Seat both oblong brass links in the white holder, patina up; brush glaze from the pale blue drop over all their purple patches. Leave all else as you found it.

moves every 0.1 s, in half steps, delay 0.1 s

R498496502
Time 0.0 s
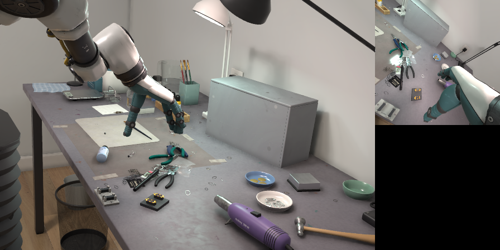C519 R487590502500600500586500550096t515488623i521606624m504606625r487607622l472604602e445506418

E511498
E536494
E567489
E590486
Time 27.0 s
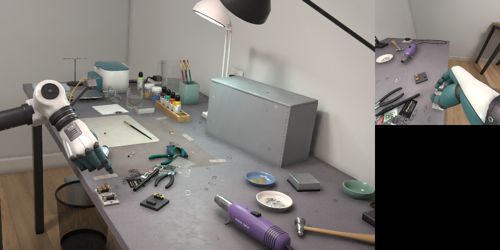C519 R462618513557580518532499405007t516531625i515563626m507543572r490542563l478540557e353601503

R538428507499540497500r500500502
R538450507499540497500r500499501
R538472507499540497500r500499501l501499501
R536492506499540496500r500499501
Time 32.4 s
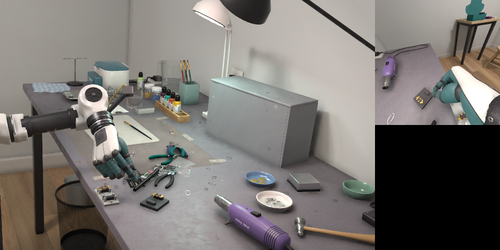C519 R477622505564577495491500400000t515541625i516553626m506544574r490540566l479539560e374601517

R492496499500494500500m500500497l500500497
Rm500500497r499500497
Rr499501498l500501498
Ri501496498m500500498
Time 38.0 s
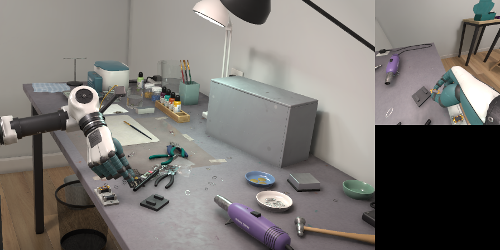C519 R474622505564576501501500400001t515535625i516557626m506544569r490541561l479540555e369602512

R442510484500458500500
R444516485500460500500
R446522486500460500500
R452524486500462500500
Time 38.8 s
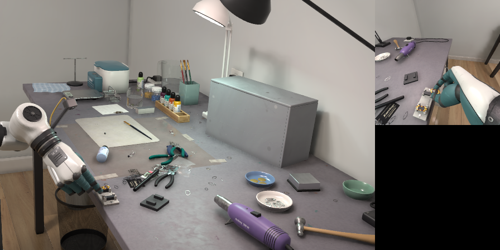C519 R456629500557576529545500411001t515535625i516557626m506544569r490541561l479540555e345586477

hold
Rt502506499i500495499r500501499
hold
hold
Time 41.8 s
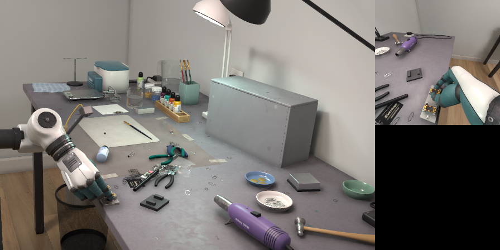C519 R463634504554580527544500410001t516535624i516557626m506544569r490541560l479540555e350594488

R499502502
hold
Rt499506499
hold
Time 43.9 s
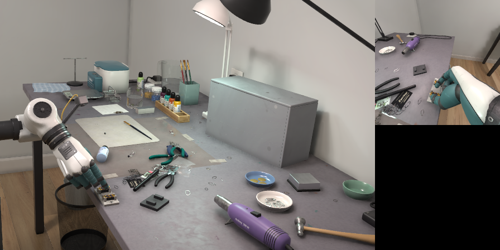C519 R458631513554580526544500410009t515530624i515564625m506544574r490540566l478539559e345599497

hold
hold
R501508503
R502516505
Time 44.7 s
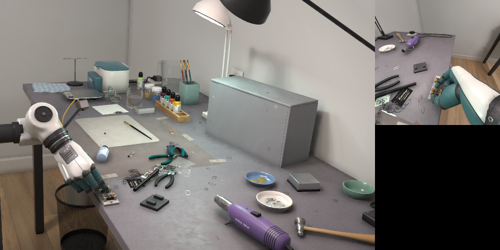C519 R459634513554580527544500410009t515530624i515564625m506544574r490541566l478539559e345600498

hold
hold
R497490503
R494480504
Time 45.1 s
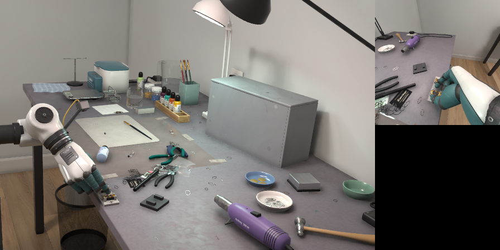C519 R459634512554580527544500410009t515530624i515564625m506544574r490541566l478539559e346599497

R487472495
R479466482
R468466464
R460466457
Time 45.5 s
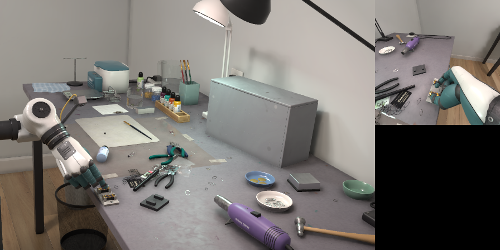C519 R457630511554580526544500410009t515530624i515564625m506544574r490541566l478539559e344597493

R462474462
R473480474
R487490487
hold
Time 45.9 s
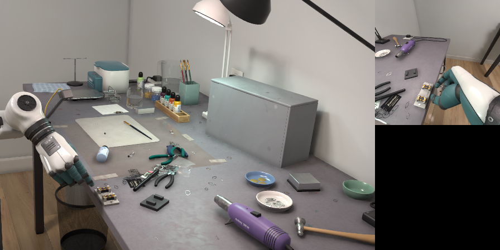C519 R450625503554580527544500410009t515530624i515564625m506544574r490541566l478539559e342587477

hold
hold
Rt500499501i500502501
Rt500490502i499512502
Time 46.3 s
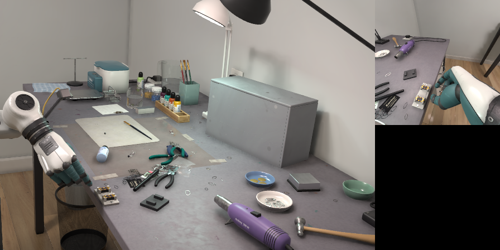C519 R450625503554580527544500410009t515530624i515564625m506544574r490541566l478539559e342585476

Rt500476502i499527502
Rt500465499i500535498
Rt500469497i501527496
Rt500481496
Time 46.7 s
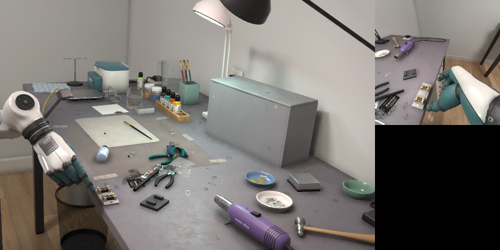C519 R450625503554580527544500410055t515500626i515596626m506544574r490541566l478539559e342585476

hold
hold
Ri500501500
hold
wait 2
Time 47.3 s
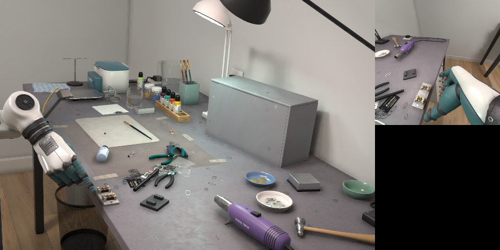C519 R450625503554580527544500410072t515488623i515604624m506544574r490541566l478539559e342585476

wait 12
R514490509496494501500t500515501i500489501
R530482517491488501500t500517499i499488501
R556470528487480500500t500515496i500488498
R572462537485474501500t500511490i500489489
R589454543480468502500t501511485i501487483
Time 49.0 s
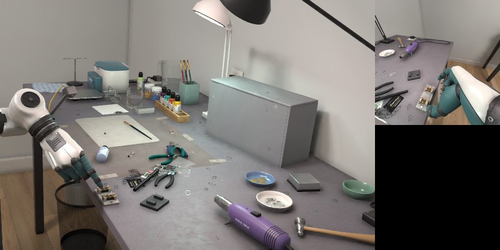C519 R455622505552581527550496413048t515505622i515591625m506544574r490541566l478539559e346588478

R592452546478466503500t501512488i501489486
R594450547478466501500t501512492i501490493
R594450547478466501500t501509497i501490498
R594450547478466501500t501511499i501488500
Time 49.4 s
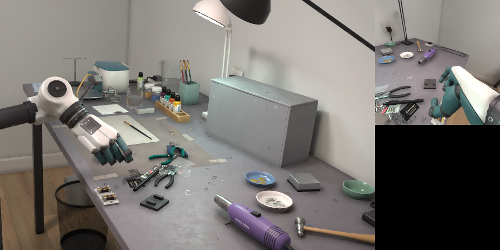C519 R472614513545585526567487427025t516520607i516575608m506544574r490541566l478539559e361594488

R594452547478466503500i501495500
R594450547478466501500i501495500
R592450546478466501500t500499500i500499499
R588452545478466501500t499495499i500496498m500500498r500500499l501500499
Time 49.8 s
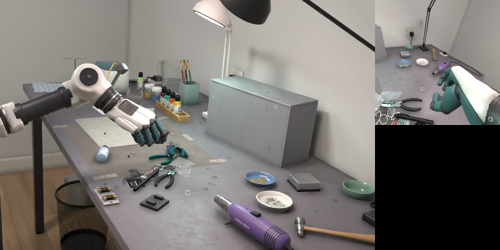C519 R490606522538590523582479447009t517530607i518565608m506544574r490541566l478539559e379595501

R581456542480470502500t500499500i500498500m500500501r500499500l501500500
R560466533485476501500t500500499i500499500m500500501
R541474523490484499500t500503500i500498500m500500498r500500498l500500499
R518484510494492498500t501500500i500499500m499500500r500501500l500500501
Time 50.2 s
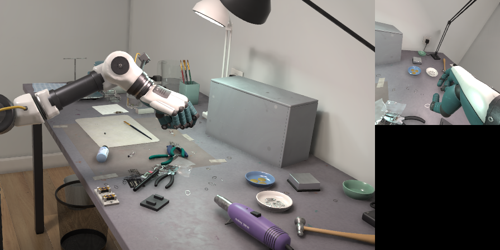C519 R506598530532593519591475467010t517528606i518563607m506544574r490540566l479539559e395591513

Rt500502499i500497499m500500499r500501499l500500499
Rt500501500i500500501m500500502r500500501l500500501
R497496501500500500500t500503499i500498499m500500499r500500499l500500499
Rt500501501i500502501m500500501r500500501l500500501
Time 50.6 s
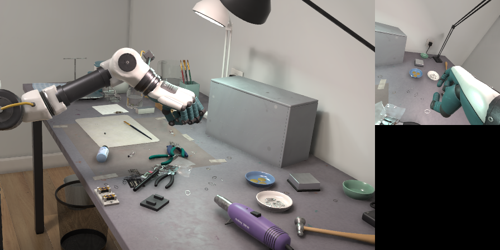C519 R508596531532593518592474471007t517530605i518561607m506543573r490541565l479539559e397590515

hold
B499503501
B498511502
B495522504
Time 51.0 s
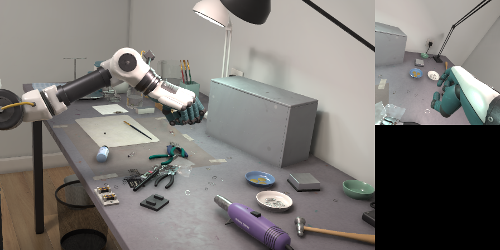C519 R509597531532593518592474471007t517532606i518563608m506543574r490541566l479539560e397589516

B492534506
B489545508
B488553509
B487557510
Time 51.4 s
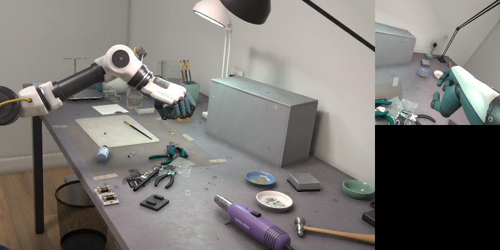C519 R501597545531593519593474473007t517532606i518563608m506543574r490541566l479539560e390590528

B486558511
B486557510
B487553510
B489548509
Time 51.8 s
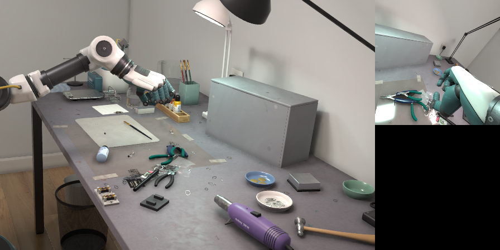C519 R486596571531593519593474476007t517531606i518563608m506543574r490541566l479539560e376589550

B491539507
B493530505
B495518503
hold
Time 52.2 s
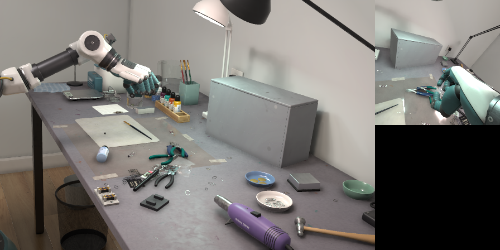C519 R476596589531593520594474478007t517531606i518563608m506543574r490541566l479539560e366589565

hold
hold
hold
hold
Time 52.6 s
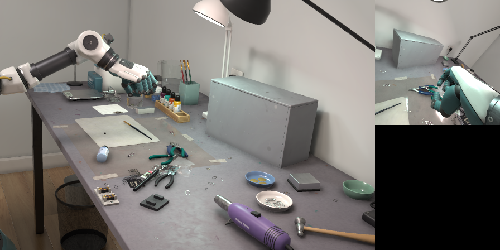C519 R475597589530593520594474478007t517531606i518563608m506543574r490541566l479539560e365589566

hold
hold
hold
hold
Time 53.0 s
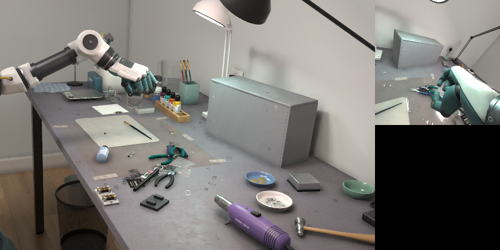C519 R475596590531593520594474478007t517531606i518563608m506543574r490541566l479539560e365589566

hold
hold
R495504511497494501500
R494514524495488502500
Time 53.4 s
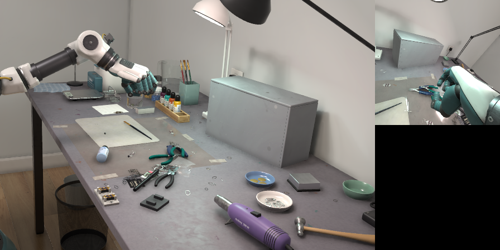C519 R475597590531593520594474478007t517531606i518563608m506543574r490541566l479539560e365589566

R494528541491478505500
R493536553488472508500
R490544563487466510500
R491548568485464509500
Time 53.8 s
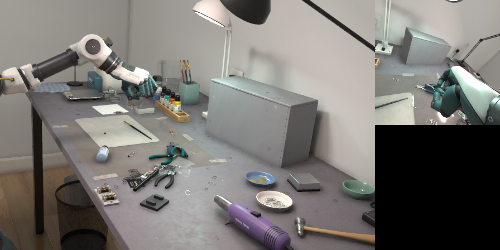C519 R474602596525595519597476491007t517531606i518563608m506543574r490541566l479539560e365590571

R491550568485464509500
R488550569485464509500
R490548570485464509500
R490548570485464509500
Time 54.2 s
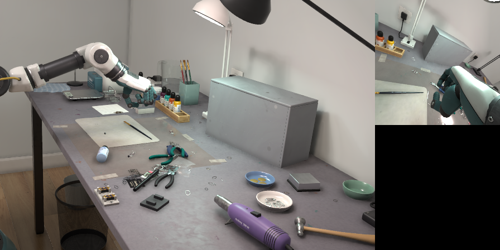C519 R472612609515598514597483517007t517531606i518563608m506543574r490541566l479539560e366589580

R490548570487464510500
R488550569487462510500
R490548565485464509500
R490542559486468507500
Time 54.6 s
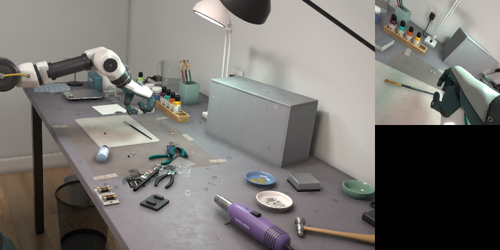C519 R470623622505600507591492541007t517531606i518563608m506543574r490541566l479539560e369586590

R492532549491476507500
R492522534494482504500
R495508517
hold
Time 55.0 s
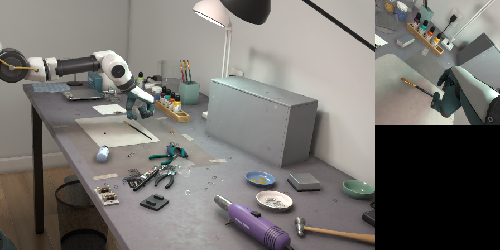C519 R469630632500600501582500557007t517531606i518563608m506543574r490541566l479539560e373581597

R497496501
hold
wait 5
R496496498
R494494498
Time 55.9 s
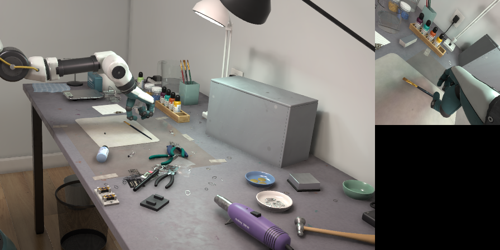C519 R469631632500600500582500558007t517531606i518563608m506543574r490541566l479539560e373581598

hold
hold
hold
R497510501500498500500
R496522500
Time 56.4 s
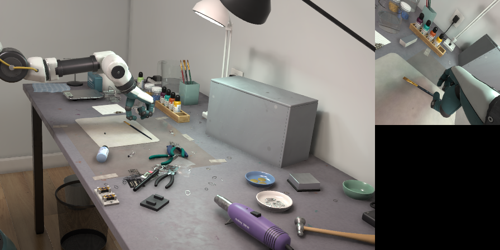C519 R468630632500600500582500558007t517531606i518563608m506543574r490541566l479539560e372581597

R493532497500496500500
R493532497
R494528498
R496518500500498500500
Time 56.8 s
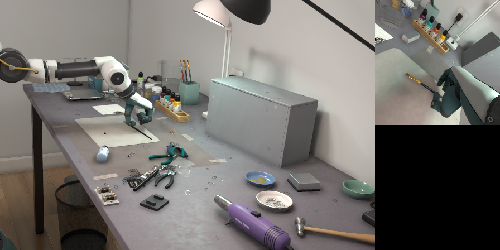C519 R468636631500600500580500560007t517531606i518563608m506543574r490541566l479539560e372581597

R497512501
R497510501
hold
R497500501
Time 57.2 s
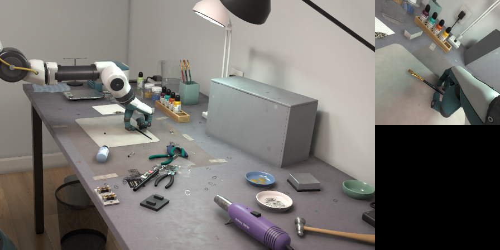C519 R467640631500600500580500560007t517531606i518563608m506543574r490541566l479539560e373581597

hold
hold
hold
Rt500505500i500495500
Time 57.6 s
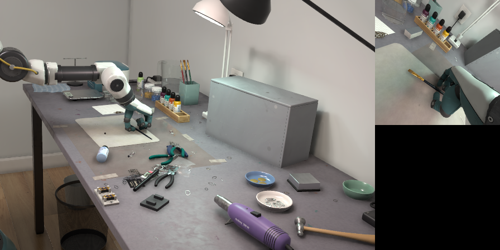C519 R468640631500600500580500560007t517531606i518563608m506543574r490541566l479539560e373581597

hold
Ri500495500
Ri500495500
Rt500501500i500495500
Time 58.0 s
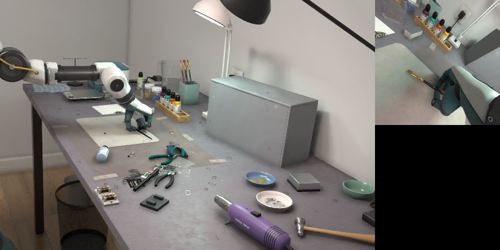C519 R468640631500600500580500560000t517536606i518558608m506543574r490541566l479539560e373581597

Rt500502500i500495500
Rt500497500i500495500
Rt500500499i500498499
Rt500502499m500500498r500500498l500500498
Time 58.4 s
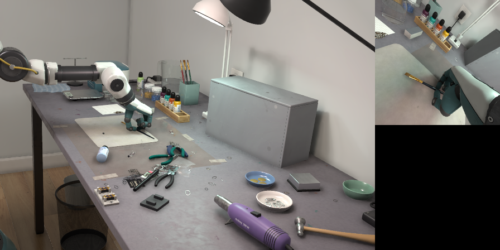C519 R468640631500600500580500560000t517535607i519553608m506543574r490541566l479539560e373581597

hold
Rm500500497r500500498
Rr500500498l501501499
hold
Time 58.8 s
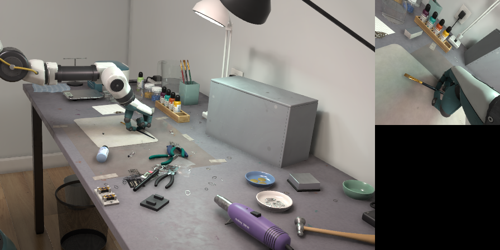C519 R467640631500600500580500560000t517536606i519553607m506543572r490540564l478539558e373581597

Rl500500499
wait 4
R498496499
R498488499
R498478499
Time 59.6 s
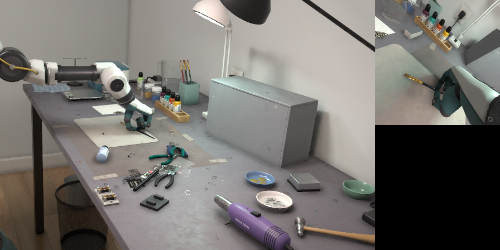C519 R467640631500600500580500560000t517536606i519553607m506543571r491540562l478539557e373581597

R500462496498500499500
R503448488495502496500
R513438464488504493500
R523434440481506488500
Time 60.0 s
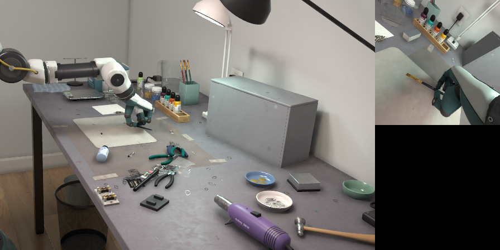C519 R468635630500600499580500560000t517536606i519553608m506543571r491540562l478539557e372582596

R533434418474508485500
R537440409473508482500
R540448402469508480500
R541454398469508480500
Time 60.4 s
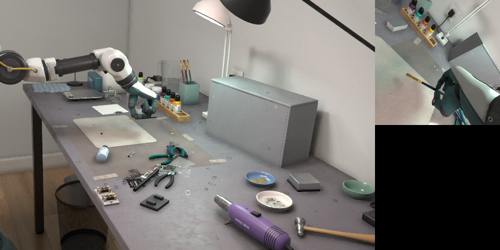C519 R474623616509598484583501556000t517536606i519553608m506543571r491540562l478539557e373582592

R542466396467510480500
R545476395466510479500
R542492396467510480500
R541500404469508480500
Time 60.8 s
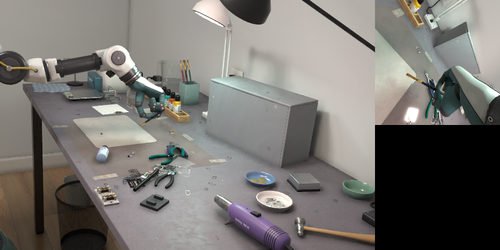C519 R483617595520591463586501551000t517536606i519553608m506543571r491540562l478539557e376580586

R530506424476506485500
R520504448483504488500
R509500473490502493500
hold
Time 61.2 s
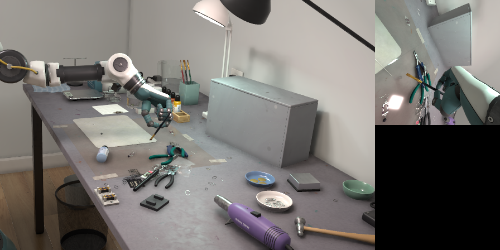C519 R490618579527581448589501546000t517536606i519553608m506543571r491540562l478539557e378579582

hold
hold
hold
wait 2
R494512499506500502500
